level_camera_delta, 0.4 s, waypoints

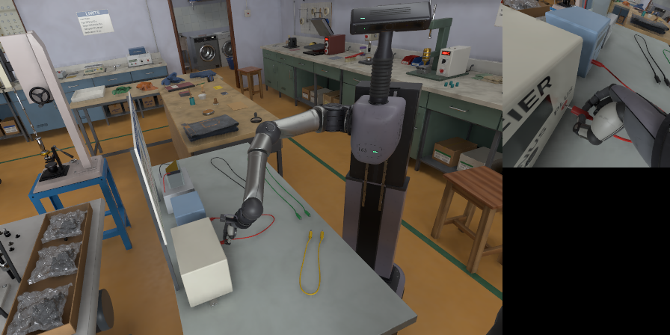R -168 750 805, -42 85 -32, -30 21 93, 2, tips 15 26 91, 16 46 92, 6 37 53, -8 36 47. Base. Camera 1606, -5 49 87, 100 10 0

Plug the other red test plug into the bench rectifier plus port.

R495500498500500500498t501513493i503488492m500500500r500501500 B500500500
